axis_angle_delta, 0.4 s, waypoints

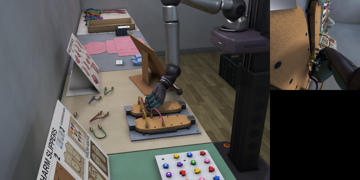R 561 230 46, 81 1 -59, 0 100 2, 3, tips 17 34 106, 18 60 107, 6 44 72, -10 42 62, -22 40 57. Base. Camera 737 1403 689, -10 -90 -42, -99 13 -4

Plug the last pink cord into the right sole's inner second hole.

position: -0.1 0.1 1.5; rotation: 0.54 -0.60 0.60 0.1; gripper: 0.7; thumb: 0.1 -0.2 0.1; index: 0.0 0.2 0.0; middle: 0.1 0.0 0.2; ring: 0.0 -0.1 0.3; little: 0.1 -0.1 0.2
base: 0.0 0.0 0.0
